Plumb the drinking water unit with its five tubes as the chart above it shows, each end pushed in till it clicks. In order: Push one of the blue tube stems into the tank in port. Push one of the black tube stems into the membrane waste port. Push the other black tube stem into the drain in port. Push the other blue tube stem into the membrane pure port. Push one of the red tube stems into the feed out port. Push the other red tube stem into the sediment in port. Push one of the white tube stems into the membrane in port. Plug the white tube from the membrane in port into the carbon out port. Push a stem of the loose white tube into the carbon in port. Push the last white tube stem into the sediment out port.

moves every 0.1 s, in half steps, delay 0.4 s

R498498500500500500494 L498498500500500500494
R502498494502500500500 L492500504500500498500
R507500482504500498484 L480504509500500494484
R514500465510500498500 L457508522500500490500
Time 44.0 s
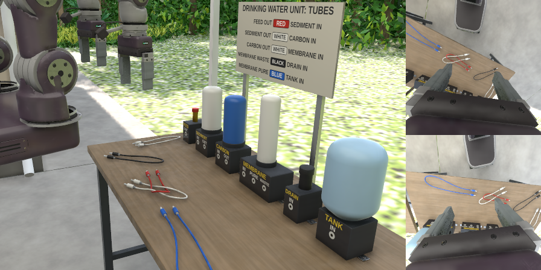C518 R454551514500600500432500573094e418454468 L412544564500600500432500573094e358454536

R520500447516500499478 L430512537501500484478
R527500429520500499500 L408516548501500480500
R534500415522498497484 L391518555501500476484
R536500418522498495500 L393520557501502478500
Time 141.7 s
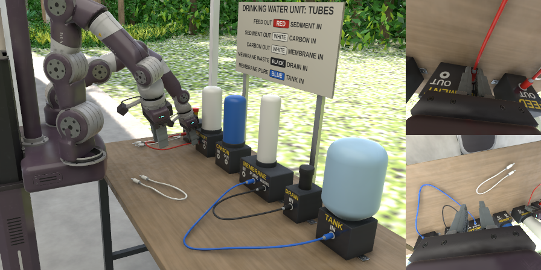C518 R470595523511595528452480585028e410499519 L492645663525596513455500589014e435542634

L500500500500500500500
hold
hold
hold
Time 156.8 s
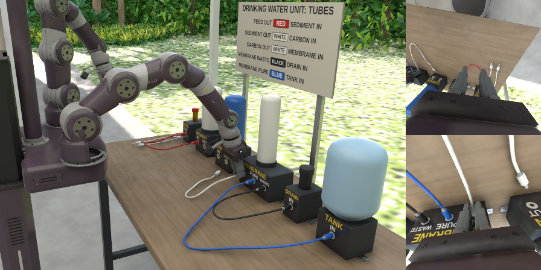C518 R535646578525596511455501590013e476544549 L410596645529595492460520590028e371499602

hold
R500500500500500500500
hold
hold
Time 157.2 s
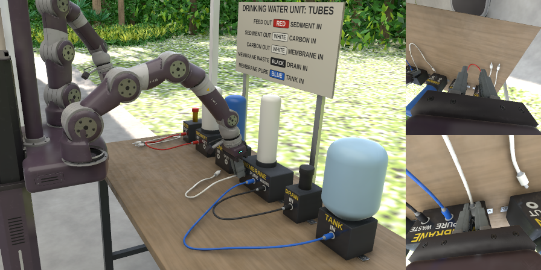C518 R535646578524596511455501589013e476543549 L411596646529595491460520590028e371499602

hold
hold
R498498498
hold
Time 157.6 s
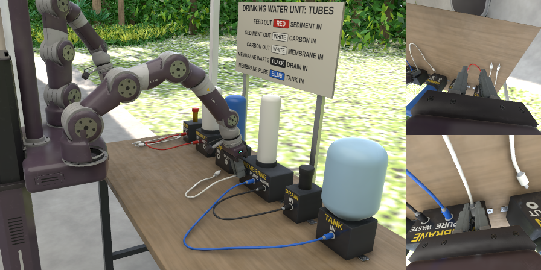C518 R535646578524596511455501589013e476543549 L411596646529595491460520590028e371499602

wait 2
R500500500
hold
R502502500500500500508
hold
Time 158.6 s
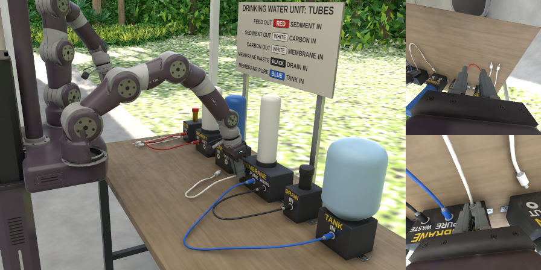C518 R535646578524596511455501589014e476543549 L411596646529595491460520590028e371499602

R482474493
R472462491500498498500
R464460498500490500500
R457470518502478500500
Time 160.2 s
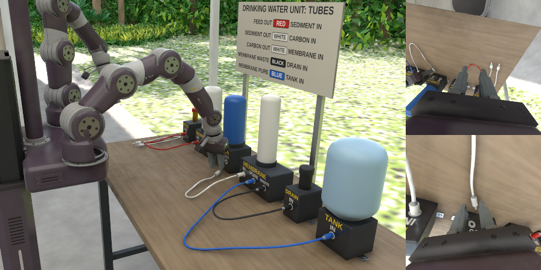C518 R515648600513596524412500547027e469542557 L411596646529595491460520590028e371499602

R498504500504502498500
R498506498504502496500
R498506498504500496500
R496506500506500498500
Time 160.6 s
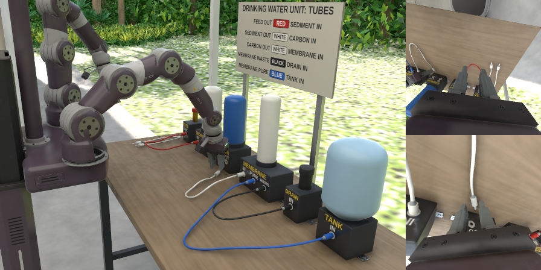C518 R515648600513596525411500546027e469542557 L411596646529595491460520590028e371499602

R498506500506502498500
R498508500506502496500
R498506500
R498508498502500498500
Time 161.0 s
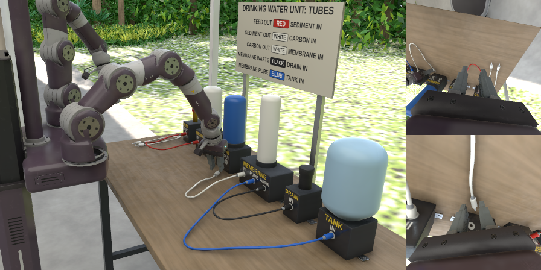C518 R515650600515595528412500547027e469542557 L411596646529595491460520590028e371499602

R498508498
R498510498
R500508500
R500508500
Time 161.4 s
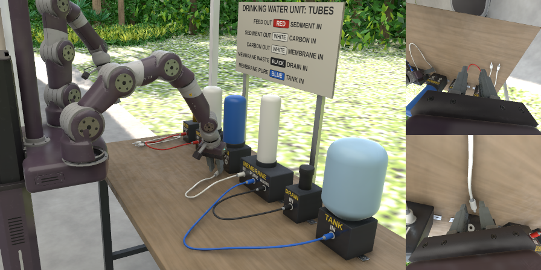C518 R515652600517594531412500548027e469543556 L411596646529595491460520590028e371499602

R498510498
R498510498
R498510498
R498510498
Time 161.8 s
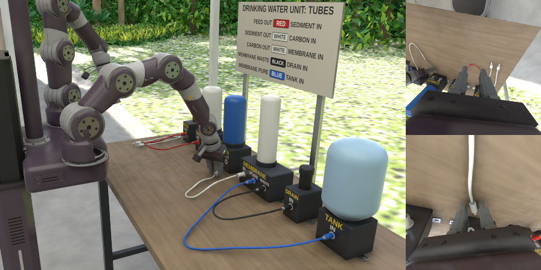C518 R515654600517593531412500548027e469545557 L411596646529595491460520590028e371499602

R500498498
hold
R500498500
hold
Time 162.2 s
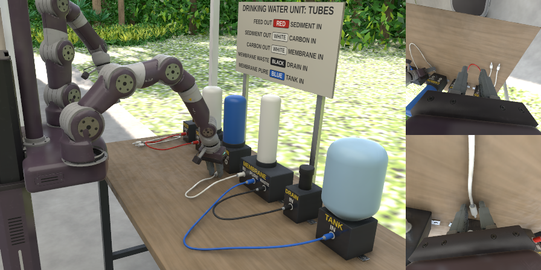C518 R515656600517593532412500548027e470547557 L411596646529595491460520590028e371499602

hold
hold
R500498498500500500494
hold
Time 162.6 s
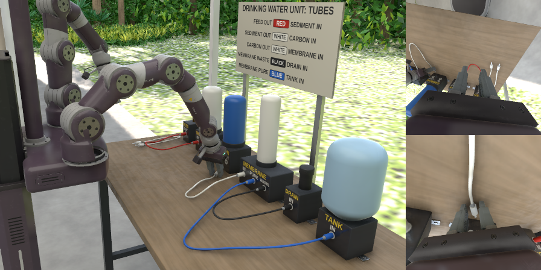C518 R515656600517593531412500548027e470547557 L411596646529595491460520590028e371499602

R498500498
hold
R498500500500500500478
hold
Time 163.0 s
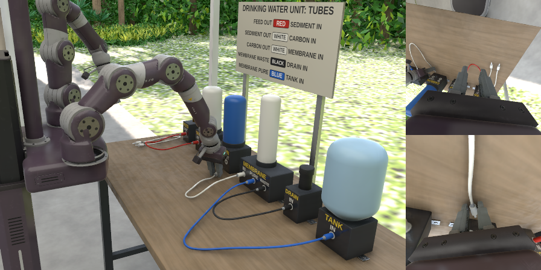C518 R515656600517593531412500548021e470547557 L411596646529595491460520590028e371499602

hold
hold
R500496498
R498488494
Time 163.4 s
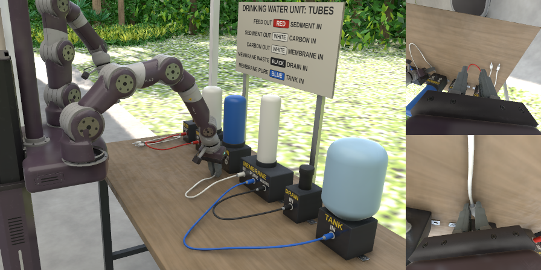C518 R515656600517593531412500548013e470547557 L411596646529595491460520590028e371499602

R496476490
R495462484500502500500
R495452478500508500500
R495448470500518500500
R496454464498532502500
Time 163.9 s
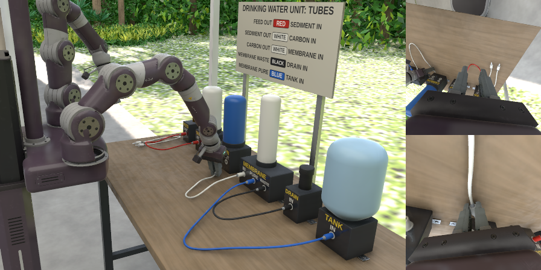C518 R515654600517593531412500548013e470546557 L411596646529595491460520590028e371499602

R496464460496548504500
R498474462496556504500
R503480472496554504500
R509488488498546504500
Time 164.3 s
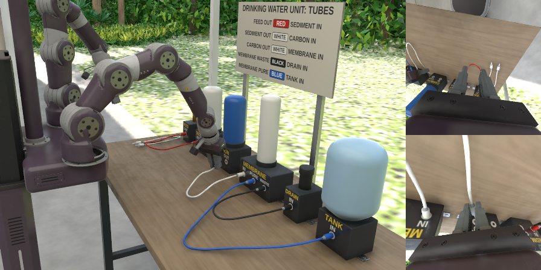C518 R514645596520593530416500554013e466537553 L411596646529595491460520590028e371499602

R514498505498532504500
R517502515498518502500
R513502519500508500500
R507500514
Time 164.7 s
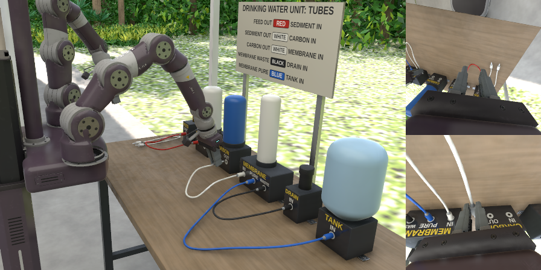C518 R515639588527595518445500584013e463530552 L411596646529595491460520590028e371499602

R502498506
hold
hold
hold
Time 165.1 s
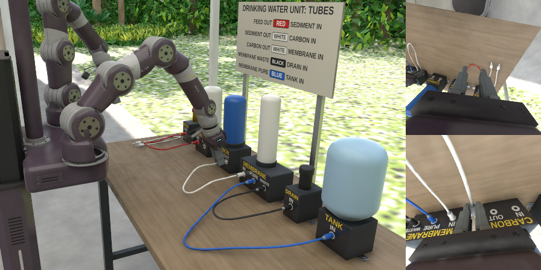C518 R518640591527595514456500590013e464533555 L411596646529595491460520590028e371499602

R498504508
R493508520
R488516534498500502500
R486522545498500504500
R490522548
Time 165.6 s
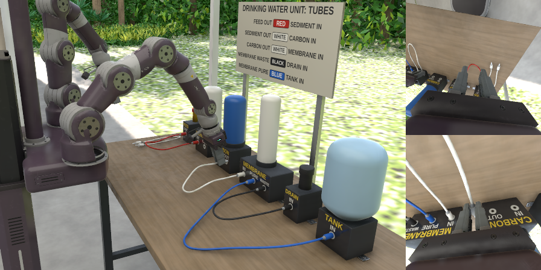C518 R518640592527595514456500590013e465533555 L411596646529595491460520590028e371499602

R496516540500500502500
R501508524
R506502510
R504498502
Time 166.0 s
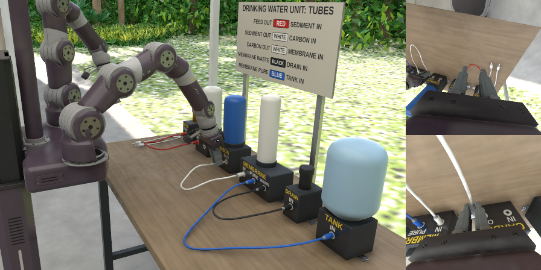C518 R516644600525596512456500590013e465537560 L411596646529595491460520590028e371499602

hold
hold
hold
R502498500
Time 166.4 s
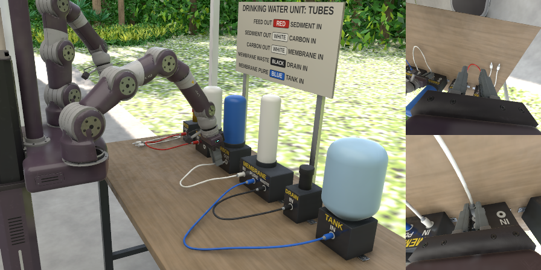C518 R517646605525596512456500590013e465542564 L411596646529595491460520590028e371499602

R506498502
R510500504
R510498504
R498498498
hold
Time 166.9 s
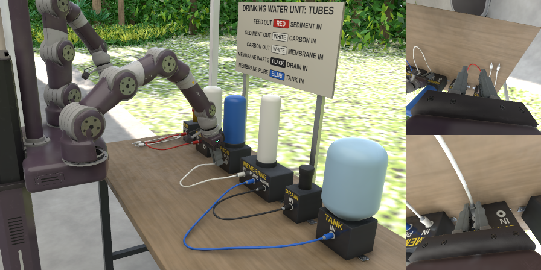C518 R517646605525596512456500590013e465542564 L411596646529595491460520590028e371499602

hold
hold
hold
hold
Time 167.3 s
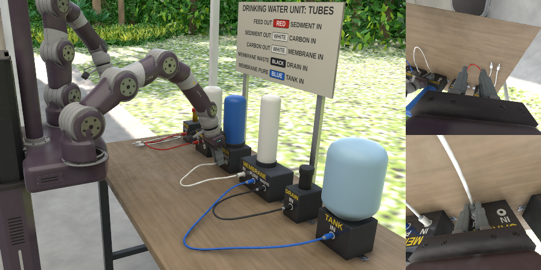C518 R518646606525596512456500590013e466543564 L411596646529595491460520590028e371499602

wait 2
R498498498500500502500
R494498496
R492498496498500504500
hold
R496498498
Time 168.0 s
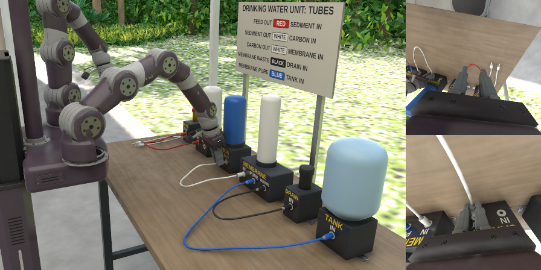C518 R518646606525596512456500590013e466543564 L411596646529595491460520590028e371499602

hold
hold
hold
R500498498
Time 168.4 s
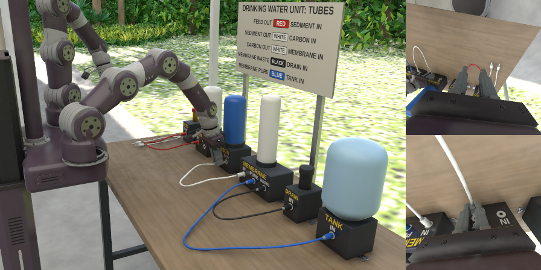C518 R517646605523597511455500590013e466543564 L411596646529595491460520590028e371499602

R504498500
R508498502
R508498502
R508498502
R514498505500500500500
R518498507
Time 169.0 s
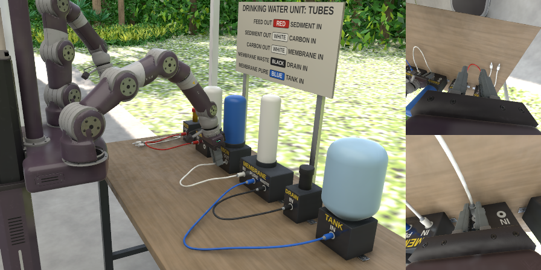C518 R517646605523597511455500590013e466543564 L411596646529595491460520590028e371499602

R496502498500500500500
R488502493
hold
hold
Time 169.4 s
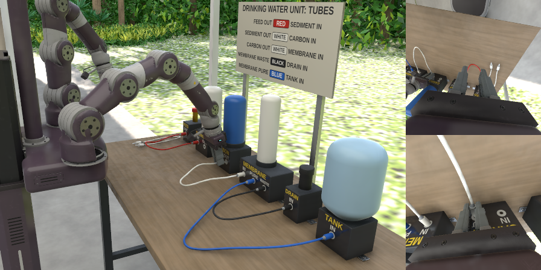C518 R518646606522597511455500589013e467544564 L410596646529595491460520590028e371499602

hold
hold
hold
R498500498
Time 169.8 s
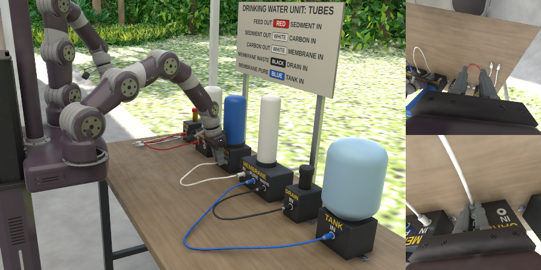C518 R519646606523597511455500589013e466544564 L411596646529595491460520590028e371499602

R496500498
R494500496502500496500
R494498496504500492500
R494498496504500494500
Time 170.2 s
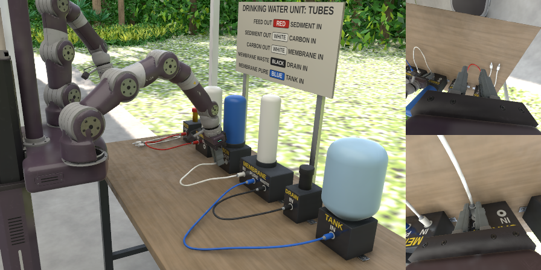C518 R518646606522597511455500589013e466544564 L411596646529595491460520590028e371499602

R496498500504500494500
hold
hold
hold
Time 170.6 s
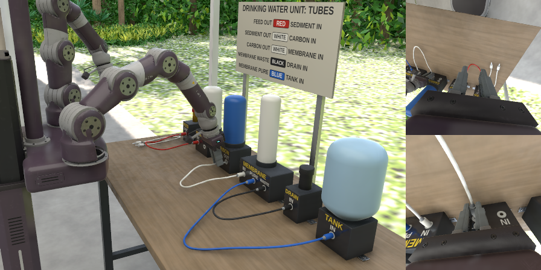C518 R517647605525596513455500589013e465542564 L411596646529595491460520590028e371499602

hold
R502496498
R508494500
R510496500
R510498502
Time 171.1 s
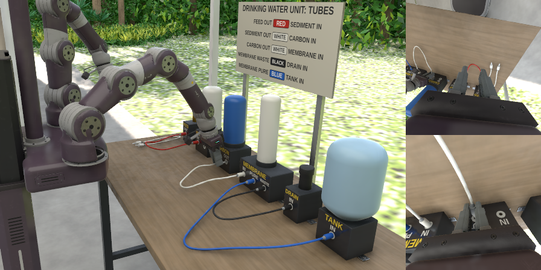C518 R517647605527595514455500589013e465542564 L411596646529595491460520590028e371499602

R510498504
R512498505
R514498505
R514498505500502498500
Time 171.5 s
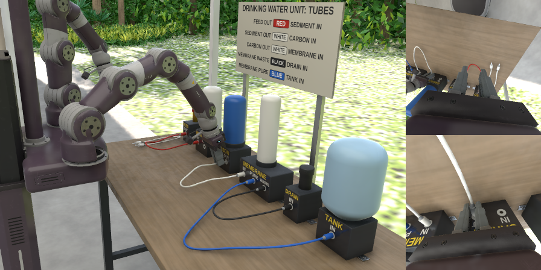C518 R518646606526595514455500589013e465542564 L411596646529595491460520590028e371499602

R516498505
R500500498500500500500
hold
hold
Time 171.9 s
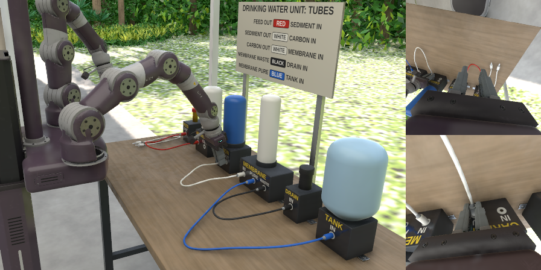C518 R520646606526596513455500589013e466544564 L411596646529595491460520590028e371499602

hold
hold
hold
R502498500
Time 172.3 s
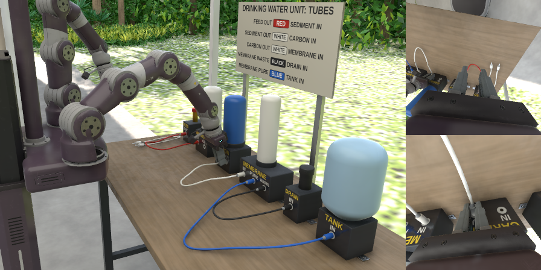C518 R520646607526596513455500589013e466544564 L411596646529595491460520590028e371499602

R508500502
R512500505
R516500507
R520500509
R524500509
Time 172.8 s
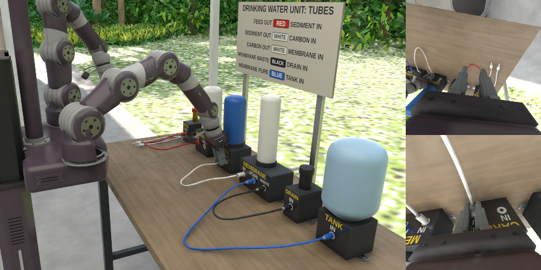C518 R520646607526596513455500590013e466544564 L411596646529595491460520590028e371499602

R522500509
R526498511
R504502500500500500500
hold
